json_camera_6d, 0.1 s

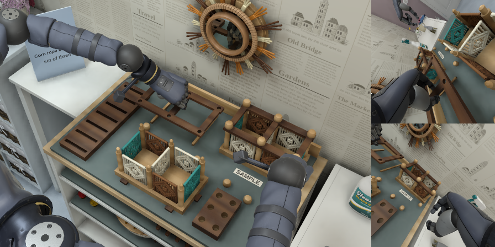R 226 149 1077, -1 64 77, 46 -68 57, 9, tips 15 30 124, 15 64 125, 6 44 74, -10 40 66, -21 39 59. L -21 -56 1330, 25 30 92, -83 -43 36, 3, tips 15 -34 124, 15 -61 125, 7 -43 65, -9 -41 58, -21 -40 53. Base. Camera 1931, 1 -65 -76
{"right": {"position": [0.226, 0.149, 1.077], "rotation": [-0.888, -0.357, 0.290, 0.459, -0.678, 0.574], "gripper": 0.009, "thumb": [0.015, 0.030, 0.124], "index": [0.015, 0.064, 0.125], "middle": [0.006, 0.044, 0.074], "ring": [-0.010, 0.040, 0.066], "little": [-0.021, 0.039, 0.059]}, "left": {"position": [-0.021, -0.056, 1.330], "rotation": [-0.503, 0.852, -0.147, -0.828, -0.427, 0.363], "gripper": 0.003, "thumb": [0.015, -0.034, 0.124], "index": [0.015, -0.061, 0.125], "middle": [0.007, -0.043, 0.065], "ring": [-0.009, -0.041, 0.058], "little": [-0.021, -0.040, 0.053]}, "base": [0.000, 0.000, 0.000]}

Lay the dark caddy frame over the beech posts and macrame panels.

{"right": {"position": [0.226, 0.149, 1.077], "rotation": [-0.888, -0.356, 0.290, 0.459, -0.678, 0.574], "gripper": 0.009, "thumb": [0.015, 0.030, 0.124], "index": [0.015, 0.063, 0.125], "middle": [0.006, 0.043, 0.074], "ring": [-0.010, 0.040, 0.066], "little": [-0.021, 0.039, 0.059]}, "left": {"position": [-0.036, -0.029, 1.287], "rotation": [-0.501, 0.851, -0.157, -0.830, -0.421, 0.366], "gripper": 0.000, "thumb": [0.018, -0.062, 0.112], "index": [0.021, -0.033, 0.113], "middle": [0.007, -0.044, 0.064], "ring": [-0.010, -0.041, 0.057], "little": [-0.021, -0.041, 0.052]}, "base": [0.000, 0.000, 0.000]}
